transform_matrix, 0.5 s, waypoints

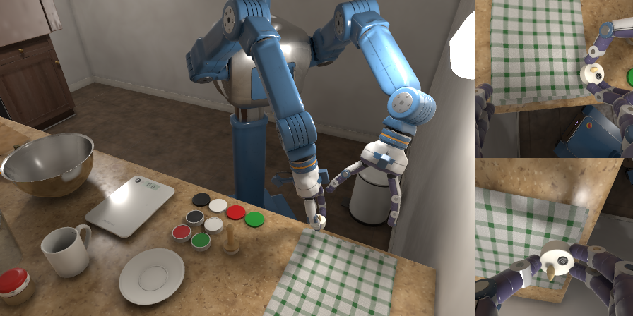R 673 -78 93, 24 20 -95, -84 53 -9, 28, tips 0 -21 145, 12 25 146, -12 24 147. L 699 14 144, 17 -43 -89, -78 -61 14, 126, tips 0 75 145, 12 -74 147, -12 -74 147. Camera 1133 -395 658, -79 21 -58, 28 96 -3
right matrix: -0.488 -0.840 0.237 0.673 -0.820 0.534 0.204 -0.078 -0.298 -0.094 -0.950 0.093; gripper: 0.028; thumb: 0.000 -0.021 0.145; index: 0.012 0.025 0.146; middle: -0.012 0.024 0.147
left matrix: 0.600 -0.782 0.169 0.699 -0.671 -0.607 -0.426 0.014 0.436 0.143 -0.889 0.144; gripper: 0.126; thumb: 0.000 0.075 0.145; index: 0.012 -0.074 0.147; middle: -0.012 -0.074 0.147

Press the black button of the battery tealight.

right matrix: -0.434 -0.873 0.225 0.673 -0.846 0.480 0.232 -0.055 -0.311 -0.089 -0.946 0.092; gripper: 0.014; thumb: 0.000 -0.007 0.140; index: 0.012 0.014 0.143; middle: -0.012 0.011 0.143
left matrix: 0.551 -0.817 0.168 0.721 -0.728 -0.569 -0.382 -0.012 0.408 0.088 -0.909 0.140
